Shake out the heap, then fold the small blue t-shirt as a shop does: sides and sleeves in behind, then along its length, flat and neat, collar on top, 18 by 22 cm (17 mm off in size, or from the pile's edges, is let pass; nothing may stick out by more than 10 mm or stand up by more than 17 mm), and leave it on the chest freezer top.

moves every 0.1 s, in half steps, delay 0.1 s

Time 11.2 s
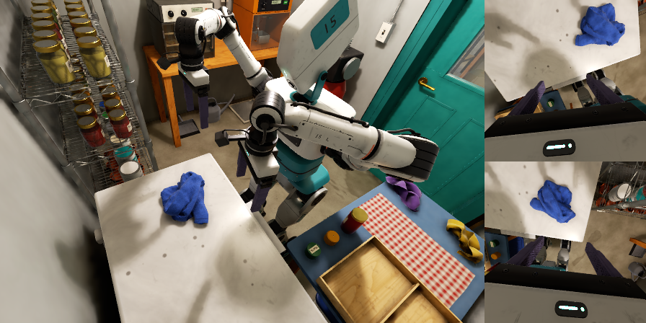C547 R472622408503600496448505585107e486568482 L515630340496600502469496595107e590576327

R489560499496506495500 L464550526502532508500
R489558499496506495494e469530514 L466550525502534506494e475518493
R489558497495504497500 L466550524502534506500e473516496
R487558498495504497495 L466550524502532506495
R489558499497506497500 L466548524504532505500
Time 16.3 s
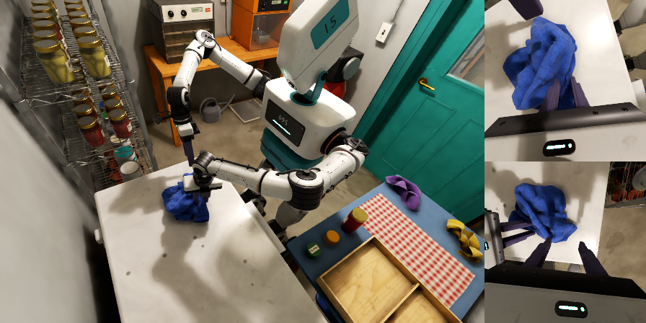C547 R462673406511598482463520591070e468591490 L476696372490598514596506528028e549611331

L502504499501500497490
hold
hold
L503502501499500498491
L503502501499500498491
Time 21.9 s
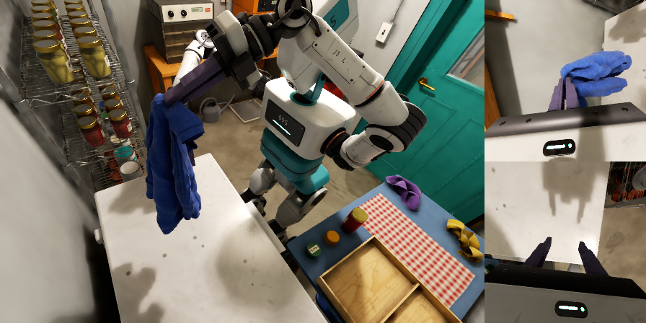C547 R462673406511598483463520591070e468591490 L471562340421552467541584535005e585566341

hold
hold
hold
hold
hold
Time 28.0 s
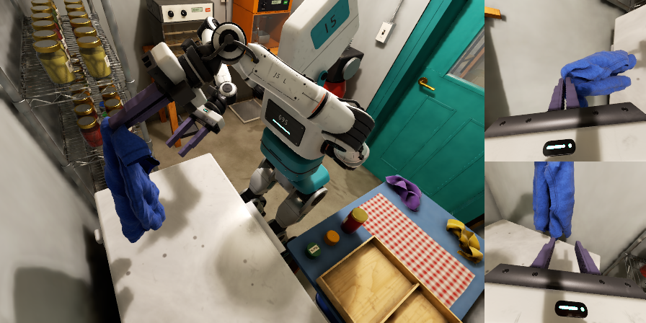C547 R457630376441538429423500564051e476579492 L444575335421551467540585535005e564573345

hold
hold
hold
hold
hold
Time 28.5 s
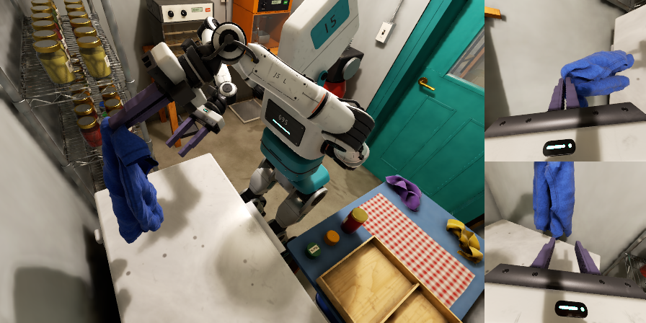C547 R457630376441538429423500564051e476579492 L444575335421551467540585535005e564573345

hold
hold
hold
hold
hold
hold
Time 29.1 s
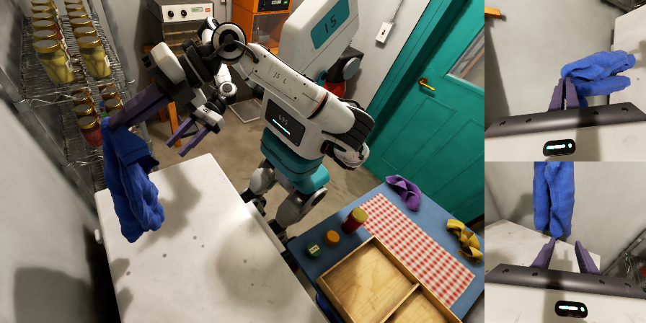C547 R457630376441538429423500564051e476579492 L444575335421551467540585535005e564573345

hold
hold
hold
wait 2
R495500491499504503497
R491498480497510503500
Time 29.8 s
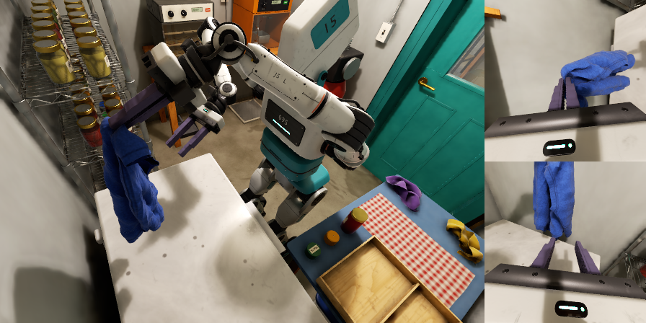C547 R457630376441537429423500564051e476579492 L444575335421551467540585535005e564573345

R486498469494516506500
R480498462492520509500
R477498459492520509495
R477498459494516506494
R475500462495510504500e508504447
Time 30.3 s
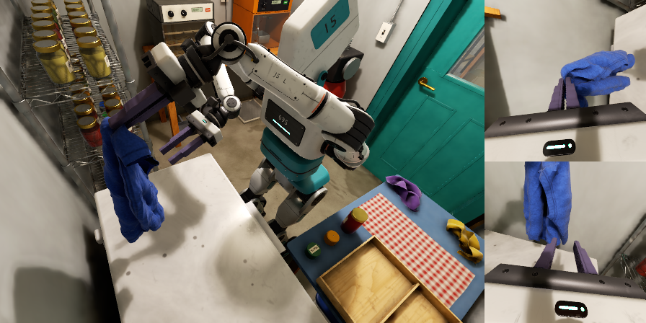C547 R452629366428530437434500575042e476578475 L444575335421551467540585535005e564573345

R471500463497506503500
R468504464
R466508467
R466512471500500500500
R466512473
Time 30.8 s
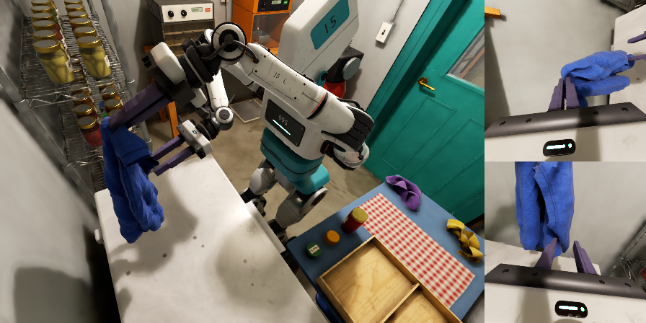C547 R444631356425527440438500578042e477581464 L444575335421551467540585535005e564573345

R472514479
R479510488
R490504495
R497500499
R500500500
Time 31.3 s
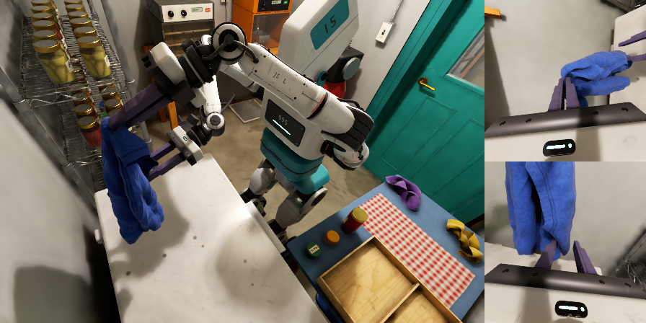C547 R438633352425527440438500578042e475585461 L444575335421551467540585535005e564573345

hold
hold
hold
hold
hold
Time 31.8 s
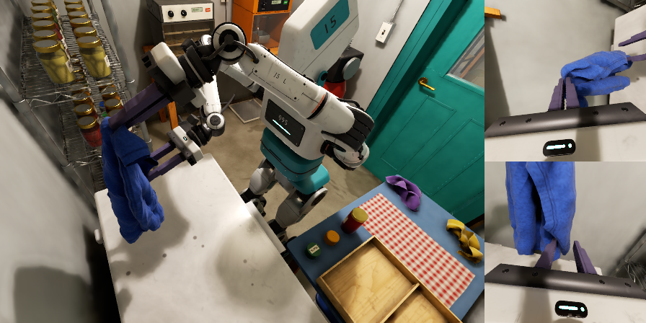C547 R438633352425527440438500578042e475585460 L444575335421551467540585535005e564573345

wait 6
R500500500500500500488
hold
hold
hold
hold
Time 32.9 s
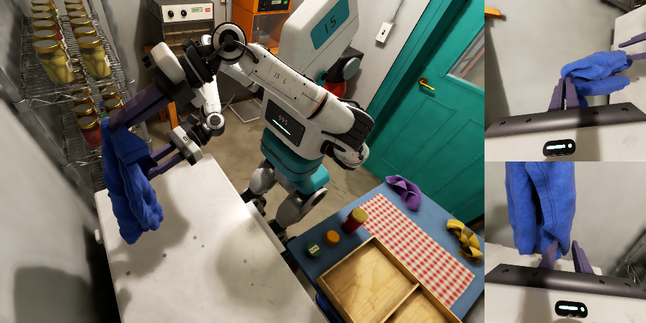C547 R438633352425527440438500578030e475585461 L444575335421551467540585535005e564573345

hold
R500500500500500500488
hold
R500500500500500500491
R500500500500500500491
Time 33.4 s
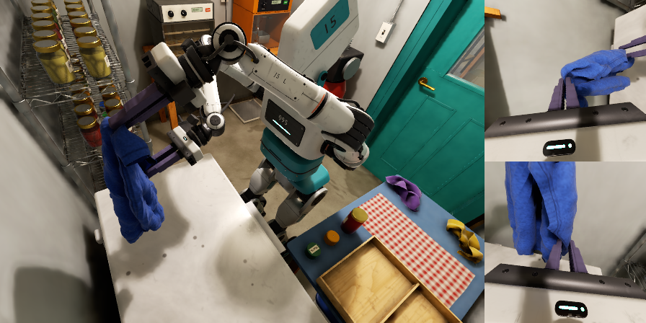C547 R438633352425527440438500578018e475585461 L444575335421551467540585535005e564573345

R500500500500500500495
hold
hold
hold
hold
